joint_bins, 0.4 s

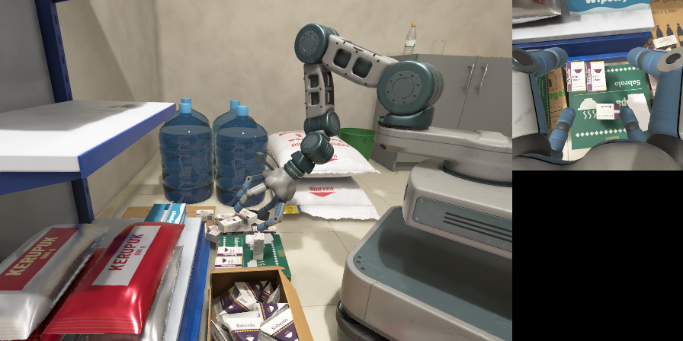R joints -8 10 61 139 -40 -47 70, 548 174 262, 52 42 -74, 4 -88 -47, 103, tips 0 -61 157, 61 0 158, 0 61 158, -61 0 158. Torso joints 115. Camera 73 735 644, 60 -73 -33, -76 -65 4

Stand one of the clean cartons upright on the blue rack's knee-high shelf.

130 127 136 122 126 127 125 164 128 128 128 128 128 128 128 128 128 128 128 128 128
